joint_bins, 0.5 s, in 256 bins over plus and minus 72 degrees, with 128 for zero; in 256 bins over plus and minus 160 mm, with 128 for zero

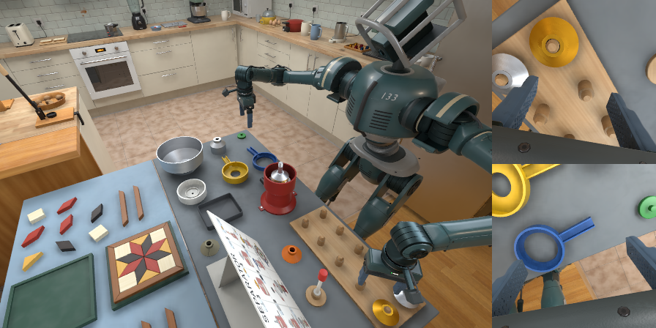R joints 47 71 -31 108 83 -110 40, 400 -402 212, 1 0 -100, -20 -98 0, 110. L joints 86 72 -98 101 -93 78 -106, 431 392 101, 1 -1 -100, 71 -71 1, 77. Torso joints 365. Base. Camera 863 500 779, -35 -69 -64, -88 47 -4

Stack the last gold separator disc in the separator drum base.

128 128 128 128 128 128 128 255 124 132 128 118 129 124 114 178 128 128 128 128
